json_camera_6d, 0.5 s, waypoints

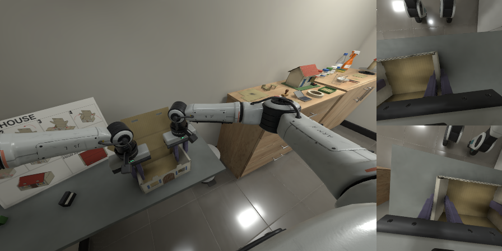R -35 150 609, 0 76 65, -87 32 -38, 33. L -207 225 542, 0 77 64, -87 31 -38, 9. Base. Camera 540, 0 -77 -64
{"right": {"position": [-0.035, 0.150, 0.609], "rotation": [0.494, 0.561, -0.664, -0.870, 0.318, -0.378], "gripper": 0.033}, "left": {"position": [-0.207, 0.225, 0.542], "rotation": [0.494, 0.557, -0.668, -0.870, 0.312, -0.383], "gripper": 0.009}, "base": [0.000, 0.000, 0.000]}

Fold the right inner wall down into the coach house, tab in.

{"right": {"position": [-0.028, 0.155, 0.619], "rotation": [0.494, 0.555, -0.669, -0.869, 0.320, -0.377], "gripper": 0.016}, "left": {"position": [-0.207, 0.230, 0.547], "rotation": [0.494, 0.553, -0.671, -0.869, 0.312, -0.384], "gripper": 0.007}, "base": [0.000, 0.000, 0.000]}
